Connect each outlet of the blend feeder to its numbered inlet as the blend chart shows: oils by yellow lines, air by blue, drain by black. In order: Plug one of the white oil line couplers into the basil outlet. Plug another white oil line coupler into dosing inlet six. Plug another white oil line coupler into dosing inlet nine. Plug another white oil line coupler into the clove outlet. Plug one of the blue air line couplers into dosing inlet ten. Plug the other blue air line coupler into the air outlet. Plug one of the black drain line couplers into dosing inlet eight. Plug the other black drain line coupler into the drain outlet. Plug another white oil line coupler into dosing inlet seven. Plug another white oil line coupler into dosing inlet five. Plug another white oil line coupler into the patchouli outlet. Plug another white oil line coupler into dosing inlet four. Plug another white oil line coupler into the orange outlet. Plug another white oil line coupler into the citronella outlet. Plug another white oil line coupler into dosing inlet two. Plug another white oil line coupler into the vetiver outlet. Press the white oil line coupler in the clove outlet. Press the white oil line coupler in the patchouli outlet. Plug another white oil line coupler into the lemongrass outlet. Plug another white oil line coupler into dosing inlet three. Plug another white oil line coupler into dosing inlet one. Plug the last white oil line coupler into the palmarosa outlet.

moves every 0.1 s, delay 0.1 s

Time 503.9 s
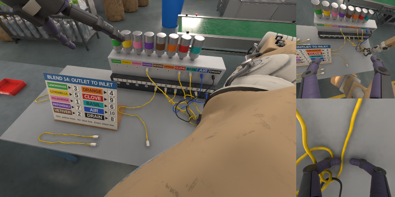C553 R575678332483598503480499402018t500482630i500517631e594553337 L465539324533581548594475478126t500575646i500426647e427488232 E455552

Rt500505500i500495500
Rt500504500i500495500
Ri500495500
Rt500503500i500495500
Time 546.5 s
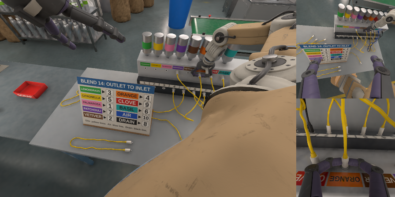C553 R579634399505596526401500517009t500486629i500512629e596540338 L465539324533581548594475478126t500575646i500426647e428488233 E455552

Rt500517489
R501497504
R501497502
R501497501
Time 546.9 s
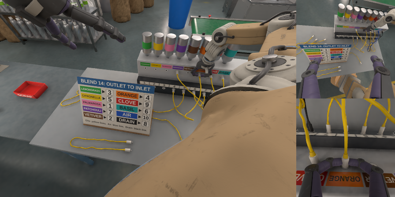C553 R580634400505597526401500517009t500486628i500512629e595540338 L465539324533581548594475478126t500575646i500426647e428488233 E455552

hold
hold
R500498498
hold
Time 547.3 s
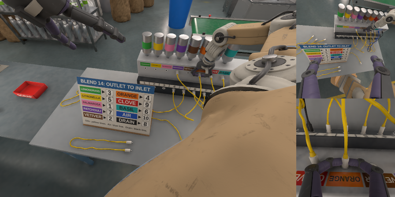C553 R579634399505596526402500517009t500486628i500512629e596540337 L465539324533582548594475478126t500575646i500426647e428488233 E455552

hold
hold
R500498498
hold
hold
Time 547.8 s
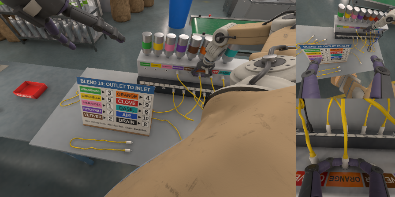C553 R579634398505596526402500518009t500486628i500512629e596540336 L465539324533581548594475478126t500575646i500426647e427488232 E455552

hold
Rt500516489i500475482
Rt500508496i500486493
Rt500499500i500499500
R500498498t500498500i500502500
Rt500496500i500504500
Rt500494500i500507500
Rt500493501i500508501
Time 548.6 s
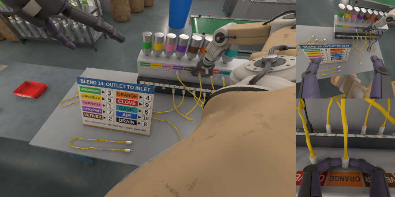C553 R579634398505596526402500518015t500483629i500515629e596539336 L465539324533581548594475478126t500575646i500426647e427488232 E455552

Rt500497501i500506501
Ri500503501
hold
hold
R497492484
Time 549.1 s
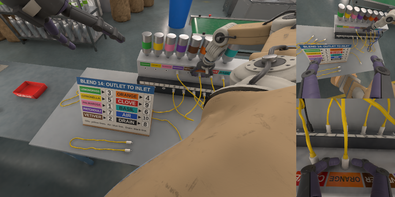C553 R579634398505596526402500518026t500478630i500521630e596539336 L465539323533581548594475478126t500575646i500426647e427488231 E455552

R494484463
R492482449500495500500
R491488448500487500500
R492494453500478500500
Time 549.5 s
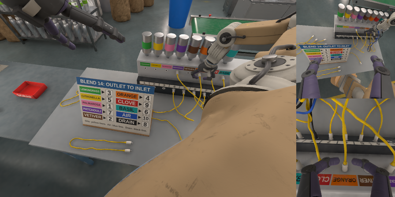C553 R577630386504596527401500515026t500478630i500521630e602534329 L465539323533582548594475478126t500575646i500426647e427488231 E455552

R493496461500471500500
R493496465501467501500e513487475
R494495466501467501500e511489476
R494495465501466501500e511489474
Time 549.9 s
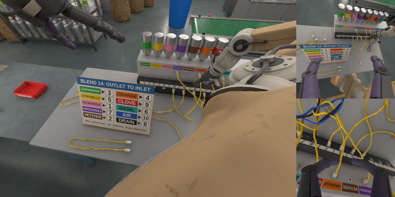C553 R574628370495596528403501478026t500478630i500521630e609527319 L465539324533582548594475478126t500575646i500426647e427488232 E455552

R494495465500466501500
R494495465500465501500
R493495467501466501500
R493497467501466501500
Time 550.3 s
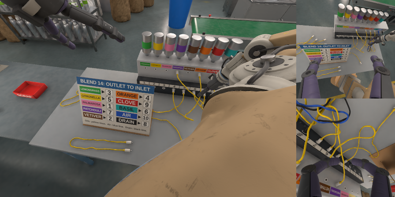C553 R571626356481596522425501434026t500478630i500521630e612522309 L465539324533581548594475478126t500575646i500426647e427488232 E455552

R493499468500466501500
R493502469500466501500
R492507470500466501500e500503503
R492511472500467501500e500507507
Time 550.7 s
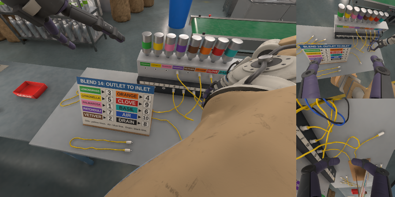C553 R568626342472595511465501406026t500478630i500521630e613519305 L465539324533582548594475478126t500575646i500426647e427488232 E455552

R491514472500467501500
R491515472499466501500
R491516472499465501500
R491516473500466501500
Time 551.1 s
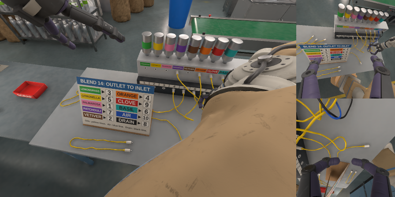C553 R564632330468595496514500401026t500478630i500521630e612522310 L465539324533582548594475478126t500575646i500426647e427488232 E455552

R491516473500467501500
R490517472499466501500
R490517472499466500500
R489517474499466500500
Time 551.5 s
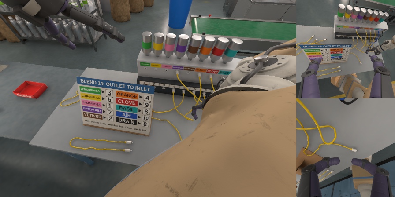C553 R560640319473594480559500419026t500478630i500521630e608528320 L465539324533581548594475478126t500575646i500426647e427488232 E455552

R487518475499466500500
R486519477499467500500
R486521478499467500500
R486522480499467500500
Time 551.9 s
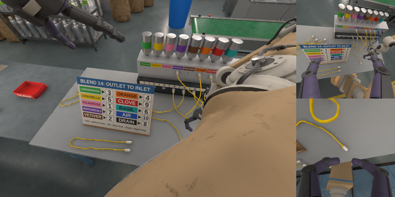C553 R555648309485594468590500457026t500478630i500521630e600539333 L465539324533582548594475478126t500575646i500426647e427488232 E455552

R486522481499467500500
R487525484500468500500e458537522
R490530488500470500500
R494524493500478500500
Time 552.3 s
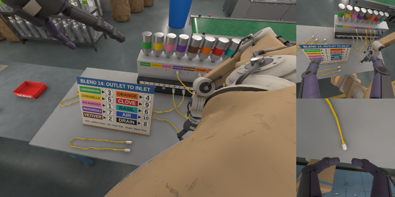C553 R550659301501593463600500504026t500478630i500521630e585556343 L465539324533582548594475478126t500575646i500426647e427488232 E455552

R498511495
hold
hold
R500501498
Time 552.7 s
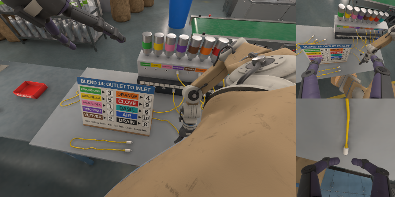C553 R549666299509593464597500523026t500478630i500521630e577563345 L465539324533581548594475478126t500575646i500426647e428488232 E455552

R502515496
R504528494500501499500
R504526495
R502518497
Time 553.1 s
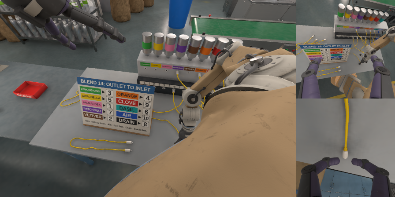C553 R550672298509593464597499522026t500478630i500521630e574567345 L465539324533582548594475478126t500575646i500426647e427488232 E455552

R501509498
R500504499
hold
hold
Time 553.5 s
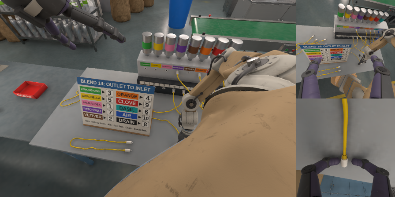C553 R550678298509593463598499522026t500479629i500521630e573570344 L465539324533581548594475478126t500575646i500426647e427488232 E455552

Rt500505501i500496501
hold
Ri500496501
Rt500502500i500495500
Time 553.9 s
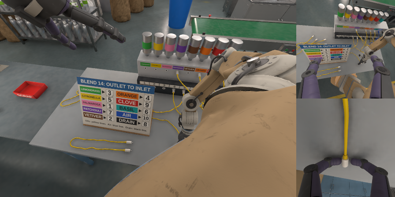C553 R550678298509593464598499522019t500483630i500518630e573570344 L465539324533582548594475478126t500575646i500426647e428488232 E455552

Rt500502500
Ri500496500
Rt500500501i500501501
Rt500504497i500490495
Rt500512492i500480487
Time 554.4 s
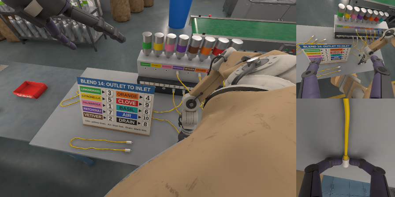C553 R550678298509593464598499522013t500485629i500515630e573570344 L465539324533582548594475478126t500575646i500426647e428488232 E455552

Rt500517489i500473480
Rt500513492i500479486
Rt500511495i500483491
Rt500507498i500488495
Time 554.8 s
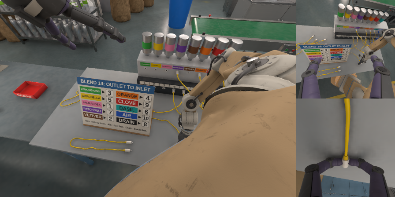C553 R550678298509593464598499522009t500487628i500512628e573570344 L465539324533582548594475478126t500575646i500426647e427488232 E455552

Rt500507497
Ri500487494
R500496499500501500500t500510494i500483490
R500480501500506500500t500507496i500487493
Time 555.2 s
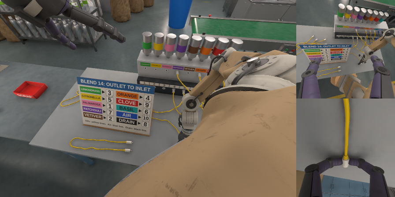C553 R550678298509593464598499522010t500486629i500513630e573570344 L465539324533581548594475478126t500575646i500426647e427488232 E455552

R501463503500513500500
R501461508500522500500t500508496i500486492
R502468512500529500500t500510494i500483489
R501475517499532501500t500512493i500480487
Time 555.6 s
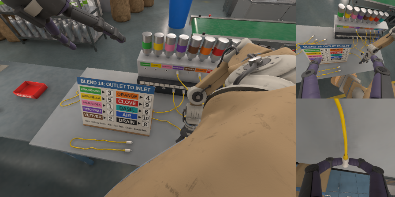C553 R551667300502593463600499504010t500486629i500513630e582561343 L465539324533581548594475478126t500575646i500426647e427488232 E455552

R501478521499533501500t500514491i500478485
R501479524500533500500t500516490i500476483
R501479524500533500500t500517488i500474480
R501479523500532501500t500516490i500475483
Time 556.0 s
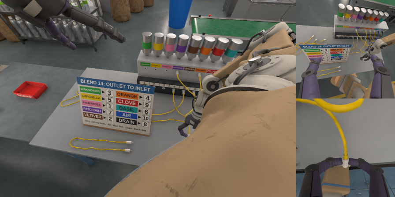C553 R550657309485593466591499458009t500486629i500512629e594547338 L465539324533582548594475478126t500575646i500426647e427488232 E455552

R502479523500532501500t500514492i500478485
R502480523500532500500t500512493i500480487e516479483
R501480524500533500500t500510494i500483489e516481481
R499480525500533500500t500507496i500487493e514483482
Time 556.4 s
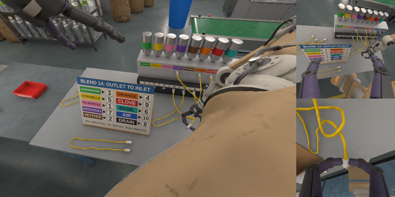C553 R551649320471593476562499421009t500487629i500512629e601537331 L465539324533581548594475478126t500575646i500426647e427488232 E455552

R499481524500533500500e511486484
R498483525500533500500t500508495i500486492
R496485526501533500500t500508496i500488493
R495485527501533500500t500509495i500486492
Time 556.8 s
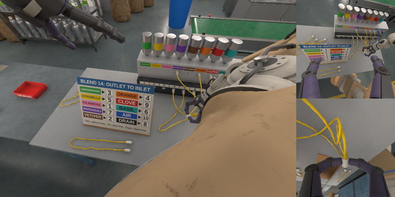C553 R550642331463593492518499402010t500486629i500512629e606531324 L465539324533581548594475478126t500575646i500426647e427488232 E455552

R495485526500532500500t500511494i500484490
R495485527500533500500t500509495i500486492
R494486526500533500500t500511493i500484490
R494486526501533500500t500513492i500481488
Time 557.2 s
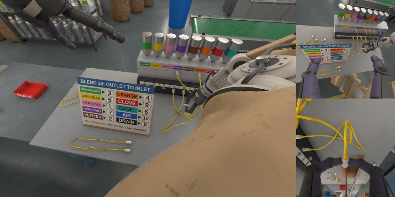C553 R548636344464593510471499404010t500486629i500512629e607529322 L465539324533582548594475478126t500575646i500426647e427488232 E455552

R494485527501533500500t500514491i500478486
R493486526500533500500t500516489i500476483
R492487526500533500500t500517488i500474481
R489489526500533500500
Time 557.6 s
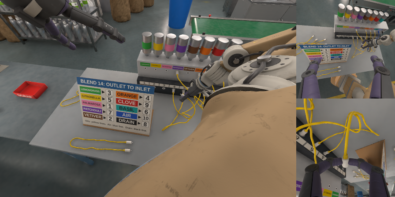C553 R545631356473593525430499429009t500486629i500512629e606530324 L465539324533582548594475478126t500575646i500426647e427488232 E455552

R486490525500533499500
R482493524500534499500
R480496522500533499500
R477497522501534499500
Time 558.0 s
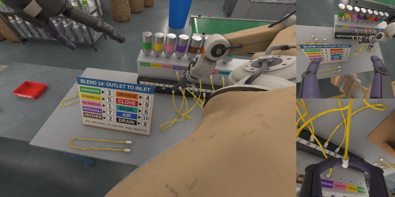C553 R540627367487593534405499468009t500487629i500512629e597538335 L465539324533582548594475478126t500575646i500426647e427488232 E455552

R474498522500532499500e445523535
R468499527500524499500e443512530
R463499533501515498500e444502525
R459505537500507499500e445497519
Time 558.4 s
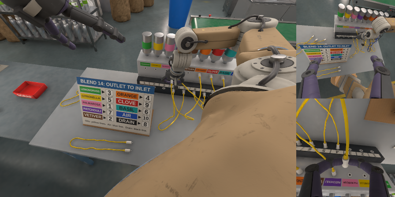C553 R530627378503593536401499511009t500487628i500512629e577547349 L465539324533582548594475478126t500575646i500426647e427488232 E455552

R459509541e447494514
R464514547501500500500e450497510
R474515546
R486509530
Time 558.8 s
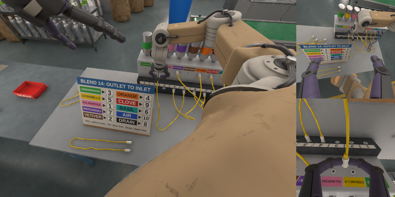C553 R514631395506593535402500518009t500487628i500512629e556545355 L465539323533582548594475478126t500575646i500426647e428488231 E455552

R496503510
R500499500
Rt500514492i500478485
R500498499500499500500t500510494i500482489
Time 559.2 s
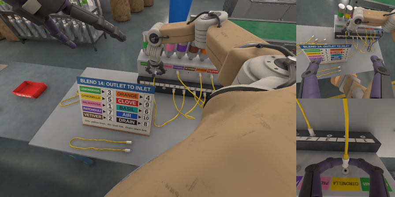C553 R510633403506593536402500517009t500487628i500512629e549546355 L466538323533582548594475478126t500575646i500426647e428487231 E455552

R500497503494499501500t500507496i500487493
R500496506489498501500
R501496507491498501500t500507496
R501497506
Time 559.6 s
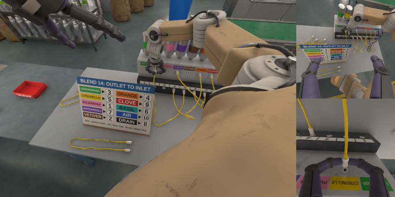C553 R510633405505596529401500516009t500486629i500512630e547545356 L465538323533582548594475478126t500575646i500426647e428487231 E455552

R502498504
R501498502
R501498503
R501498505
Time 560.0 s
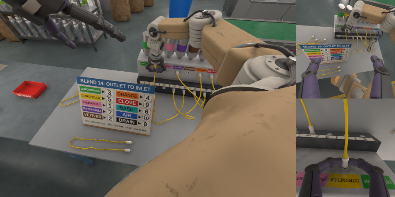C553 R510633408504597526401500515009t500486629i500512629e544545356 L465538323533581548594475478126t500575646i500426647e428487231 E455552

R502498507t500510495i500485491
R502498508t500512493i500482489
R502498509t500514492i500480487
R503499509t500515490i500477484
